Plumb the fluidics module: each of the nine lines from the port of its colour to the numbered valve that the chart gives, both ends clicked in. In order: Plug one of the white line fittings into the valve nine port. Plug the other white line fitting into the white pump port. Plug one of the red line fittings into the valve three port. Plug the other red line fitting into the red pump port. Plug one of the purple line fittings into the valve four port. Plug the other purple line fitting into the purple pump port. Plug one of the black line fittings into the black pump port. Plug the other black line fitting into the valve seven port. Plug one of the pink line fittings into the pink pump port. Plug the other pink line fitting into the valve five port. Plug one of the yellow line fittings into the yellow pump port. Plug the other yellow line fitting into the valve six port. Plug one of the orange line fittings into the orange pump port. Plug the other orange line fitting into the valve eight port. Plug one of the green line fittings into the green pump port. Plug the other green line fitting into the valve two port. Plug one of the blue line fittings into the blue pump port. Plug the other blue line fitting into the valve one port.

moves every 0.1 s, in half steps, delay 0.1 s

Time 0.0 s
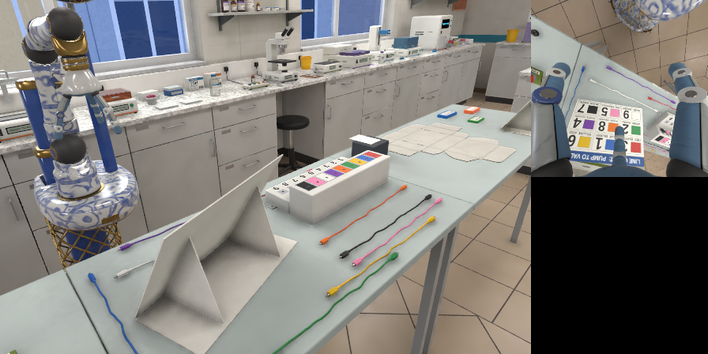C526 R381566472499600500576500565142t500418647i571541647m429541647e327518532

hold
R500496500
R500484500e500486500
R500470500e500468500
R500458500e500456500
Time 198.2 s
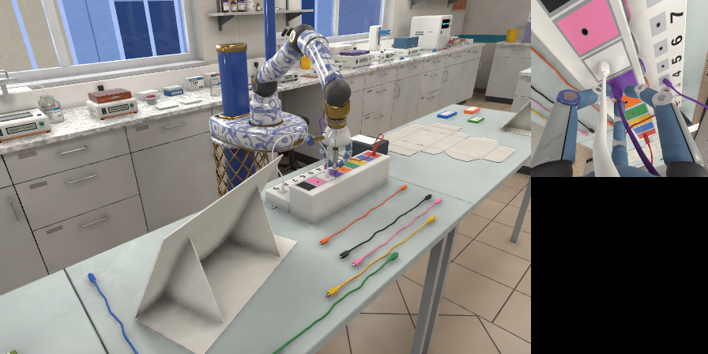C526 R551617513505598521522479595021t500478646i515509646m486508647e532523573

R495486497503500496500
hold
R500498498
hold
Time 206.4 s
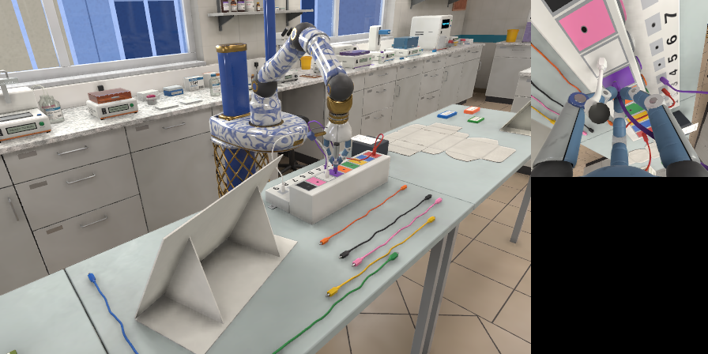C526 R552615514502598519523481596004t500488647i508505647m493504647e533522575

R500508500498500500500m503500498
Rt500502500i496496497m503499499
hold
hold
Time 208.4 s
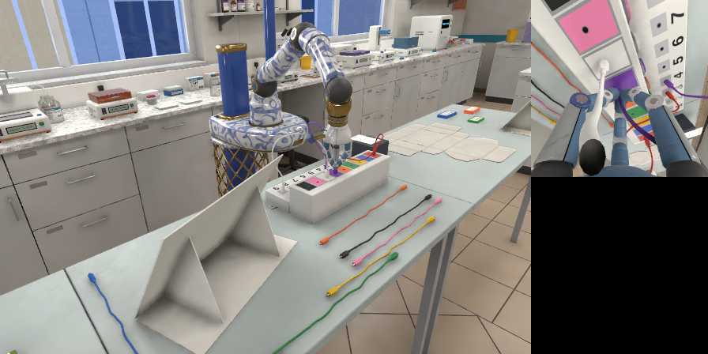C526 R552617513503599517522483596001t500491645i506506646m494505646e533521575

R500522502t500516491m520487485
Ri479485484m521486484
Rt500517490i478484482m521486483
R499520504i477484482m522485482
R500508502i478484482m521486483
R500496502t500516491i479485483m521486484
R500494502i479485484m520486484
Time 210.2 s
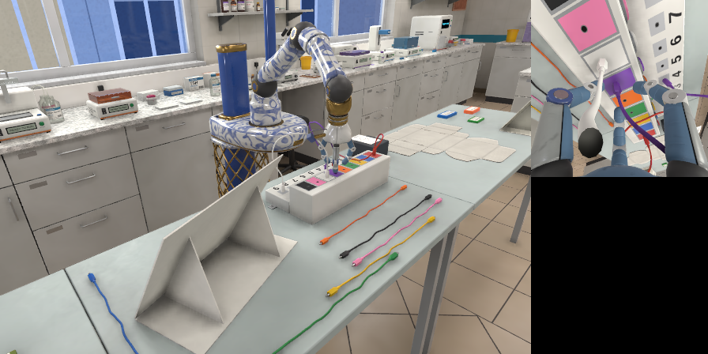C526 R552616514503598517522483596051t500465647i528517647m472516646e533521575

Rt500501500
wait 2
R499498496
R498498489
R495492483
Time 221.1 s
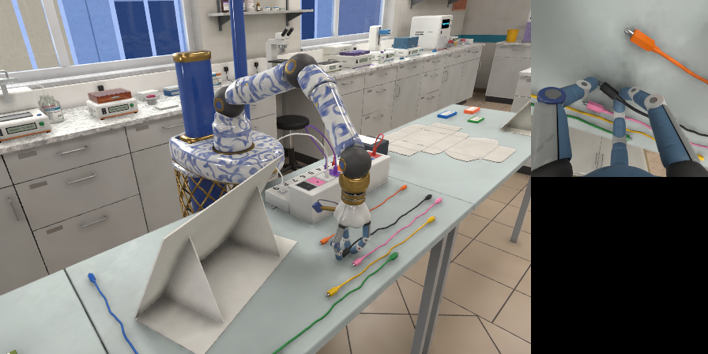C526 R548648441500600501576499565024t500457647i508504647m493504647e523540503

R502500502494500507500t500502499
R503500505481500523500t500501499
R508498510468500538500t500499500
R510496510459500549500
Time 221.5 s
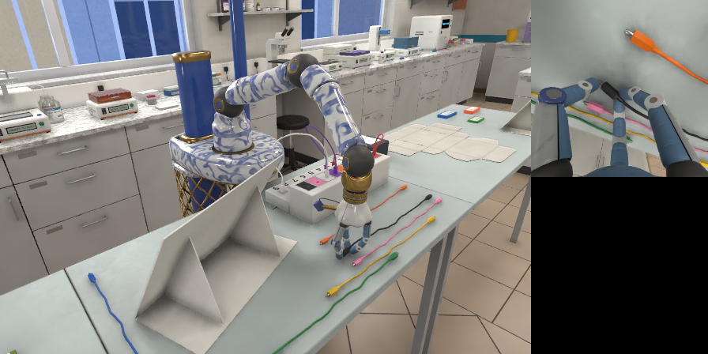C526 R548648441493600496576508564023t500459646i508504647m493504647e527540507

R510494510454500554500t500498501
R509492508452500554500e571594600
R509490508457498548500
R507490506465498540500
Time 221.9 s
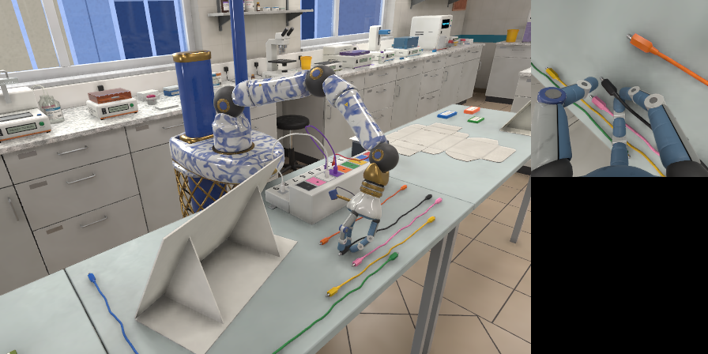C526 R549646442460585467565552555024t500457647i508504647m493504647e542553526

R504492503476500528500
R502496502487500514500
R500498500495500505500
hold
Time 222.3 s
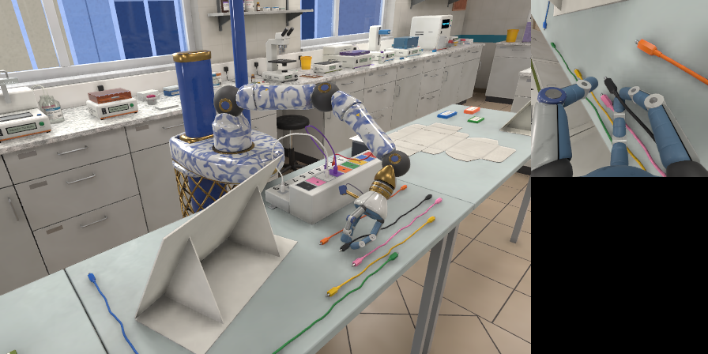C526 R550644442444568453552573545024t500457647i508504647m493504647e546566534

hold
Rt500510500
Rt500504503
Rt500504503
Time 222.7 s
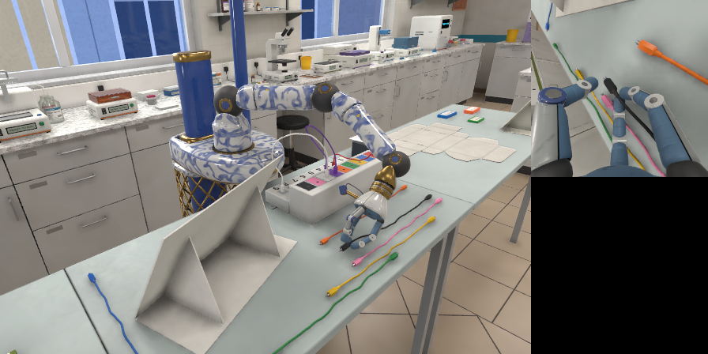C526 R550644442443568453551574544023t500459647i508504647m493504647e546566534

Rt500505503
Rt500508501
Rt500510500
Rt500512499
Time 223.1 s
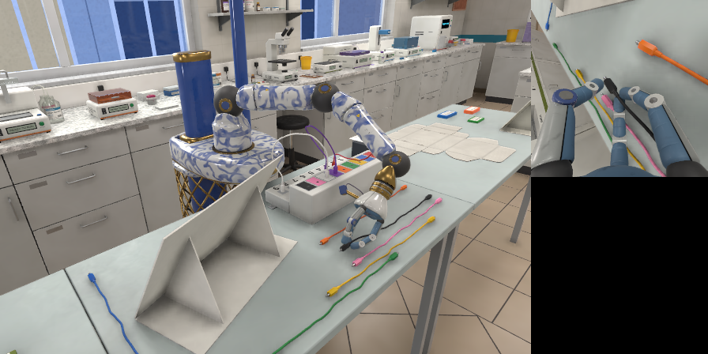C526 R550644442443568453551574544018t500467651i508504647m493504647e546566534

Rt500512498
Rt500512498
Rt500511497i499500499
Rt500511497i498500499m501500499
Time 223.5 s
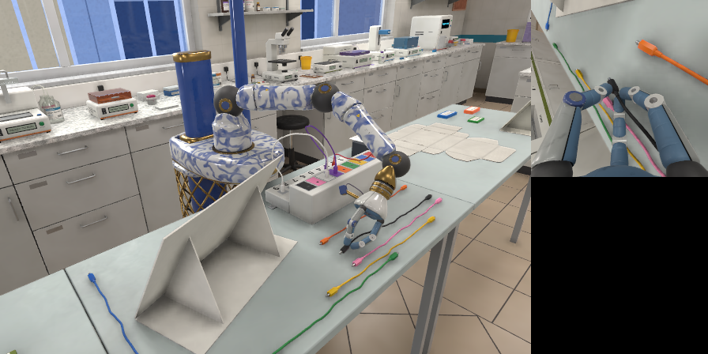C526 R550644442443568453551574544008t500481649i508504647m493504647e546566534

Rt500505498i497500499
Rt500505498i497499499
Ri497498499
Rt500504497i497497498m502497498
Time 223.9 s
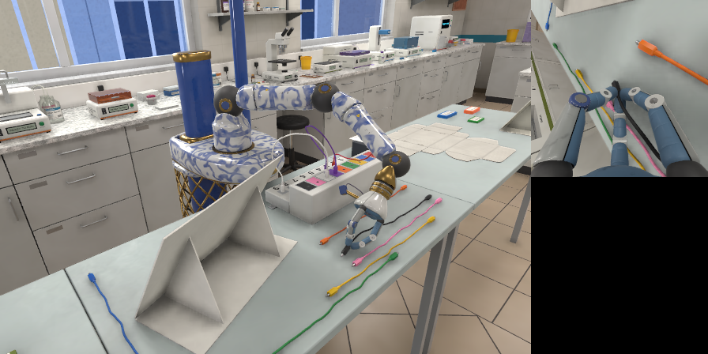C526 R550644442443568453551574544004t500488647i507505647m493505647e546566534

R500496500i497495498m503496498
R500490500m503495498
R504482503503500496500i498494498m504495498
R507474504505500495500
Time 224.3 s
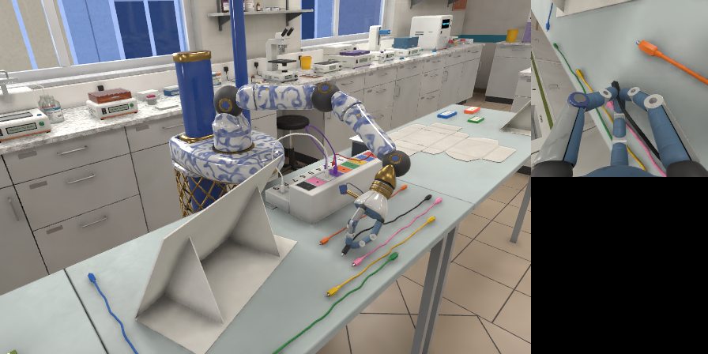C526 R550643442443568453551574544003t500488646i506504646m493504646e546565534

R515466507509500487500
R524460511512500480500
R533458517518500473500
R536456522523500468500
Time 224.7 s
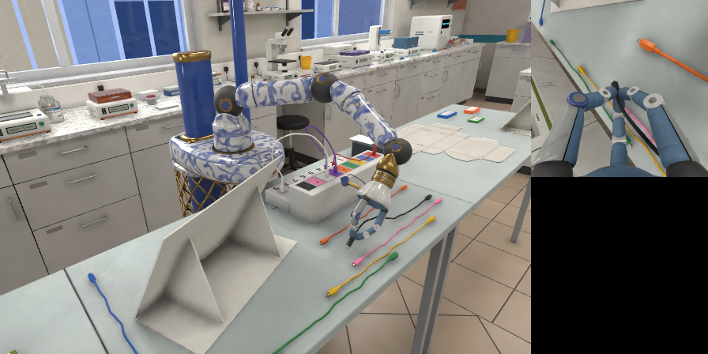C526 R553637444450575457558566548003t500487646i507503646m493503646e545556534

R535452528526502462500
R530448531524504460500
R520446533524506460500e459414492
R513444535524508460500
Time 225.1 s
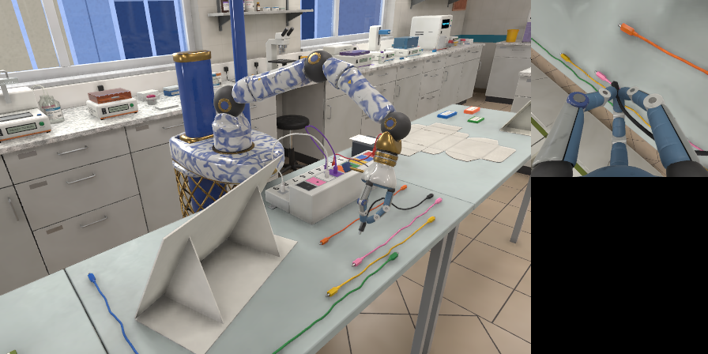C526 R561628450471591471572540556003t500487646i507502646m493503646e539539531

R501442537526510462500
R492440541526512460500
R479438545526514464500
R467432552522514470500
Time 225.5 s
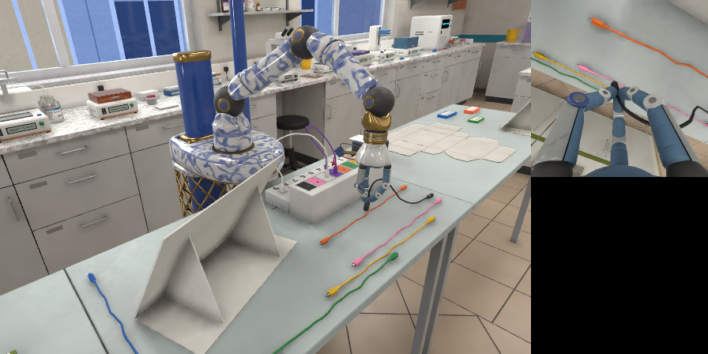C526 R563616458498599489583508555003t500487646i507502646m493503646e528520530

R453426560519516479500
R440422565515520487500e421424545
R429420569512522492500e417428559
R422422572509524498500
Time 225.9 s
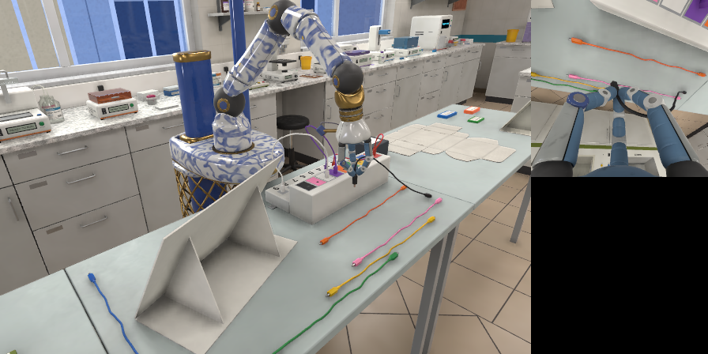C526 R555601471515599500589487545003t500487646i507502646m493503646e511503535

R416442571506524501500
R413466566505524503500
R418508553505522503500
R427546538505522505500
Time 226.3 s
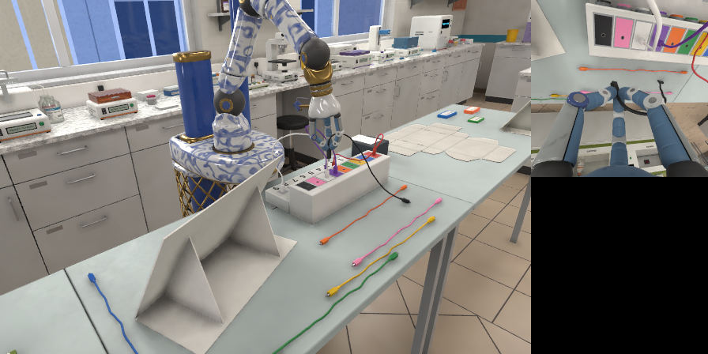C526 R539589486517598501594483528003t500487646i507502646m493503646e489490547

R447572522505518505500
R466578507504514503500
R484566499502510500500
R495546497
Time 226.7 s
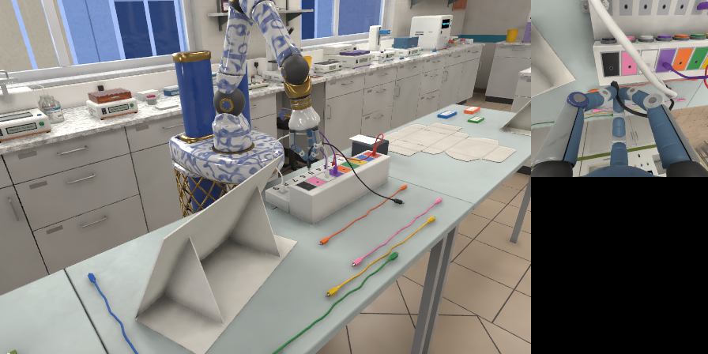C526 R527601491516599502597484515003t500487646i507502646m493503646e486489546

R498522498
hold
hold
hold
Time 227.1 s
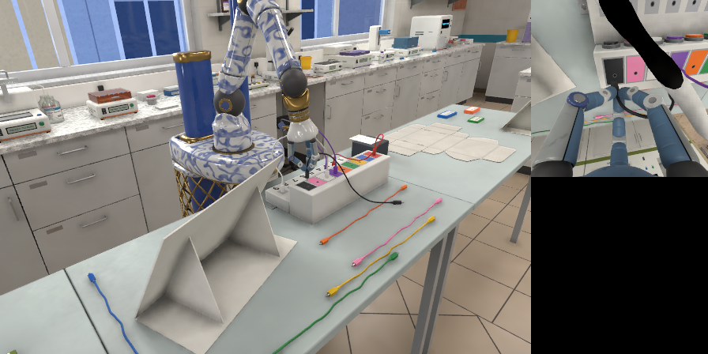C526 R526608491516599502598484513003t500487646i507502646m493503646e490491545

hold
R502512502508500500500
R501522504515500499500
R502524500
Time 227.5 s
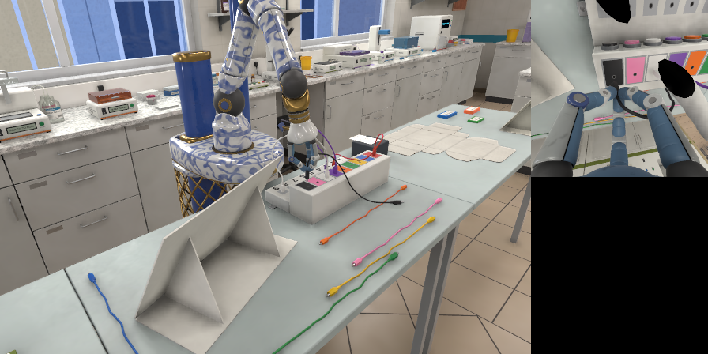C526 R526609492516599505598483513003t500487646i507502646m493503646e491491544

R502518500
R502512498e519508498
R503512496
R503512496
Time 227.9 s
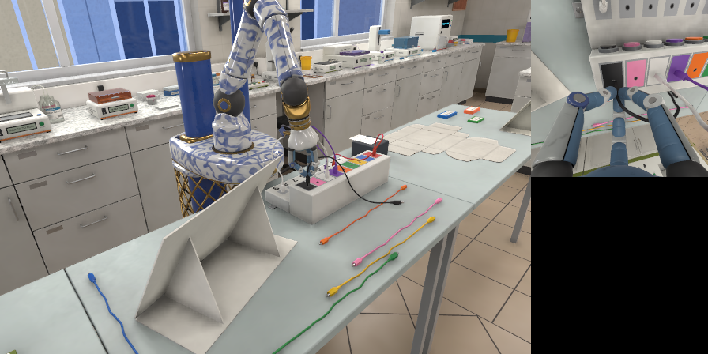C526 R527613491517598508598482512003t500487646i507502646m493503646e496494541

R500510498
R500510502496500499500
R499510504492500500500t500501501i500502500m500501500
R497508504492500500500i499504500m500502500
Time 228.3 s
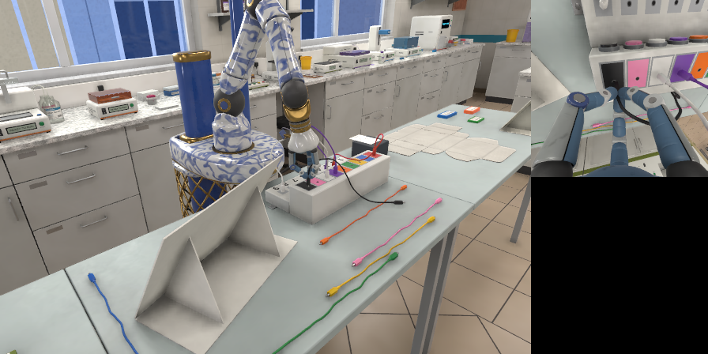C526 R527614491517598506598482513002t500488646i507502646m493504647e498494541

Rt500502502i499505500m500501500
Rt500501502i498503500m501499499
Rt500499502i498500499m502496498
R502504502t500496502i497496499m504492498
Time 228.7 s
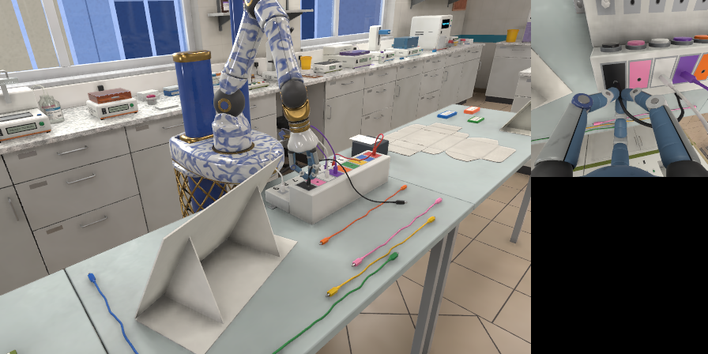C526 R526615491517599504598483513005t500491647i507508647m491508648e497494542

hold
hold
hold
hold
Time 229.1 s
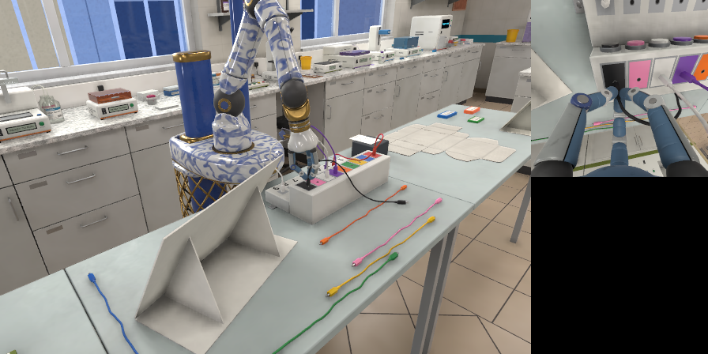C526 R527615491517599503598483513004t500488648i507505647m492505648e497494542

R498504502t500508496i493496496m508495495
R493504503t500509496i492495495m510495494
hold
Rt500508497i491494495m511493494
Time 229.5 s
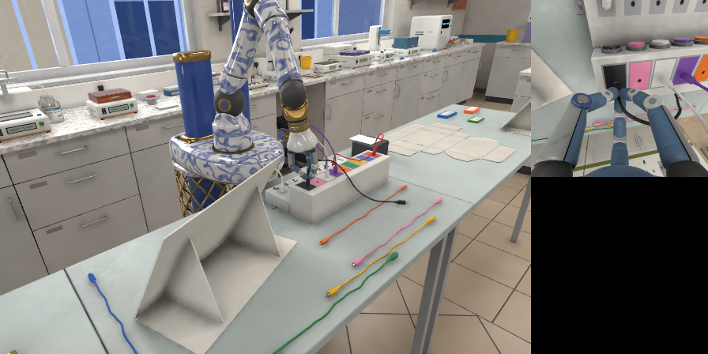C526 R526615491517599504598483513002t500490647i506504647m493505647e497494542

R500502502t500509496i490493494m511492493
Rt500510495i489493493m513492492
Ri488492492m514491491
Rt500511494i487491491m515490490
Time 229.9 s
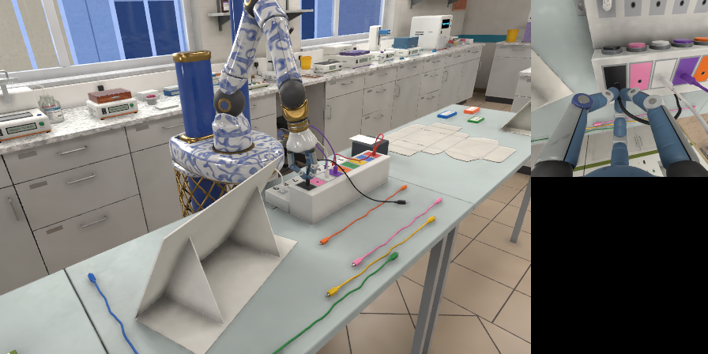C526 R526615492517599504598483513001t500491647i506504647m493506647e496494542

Rt500512494i486491491m516490490
R500504500t500513493i485490490m517489489
R500506500i484490489m518488488
R500512500t500514492i483489488m518488487
R500518500t500515492i482489487m519487486
R502524500t500515491i481488486m520486485
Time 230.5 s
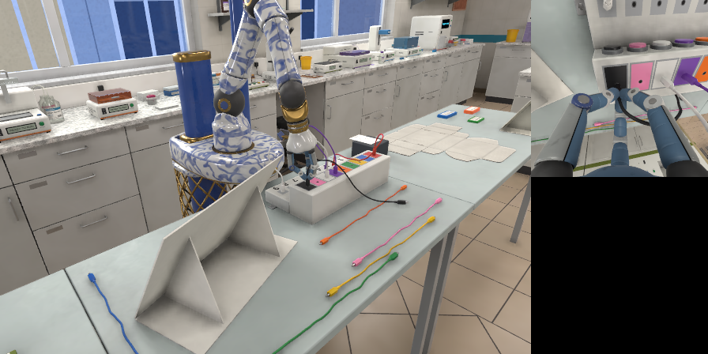C526 R525616491517599503598483513001t500491646i506505647m494506647e497494541

R502528500
Rt500516491i480486485m522485484
Rt500516491i479485484m522483483
Rt500517491i478485483m523483482
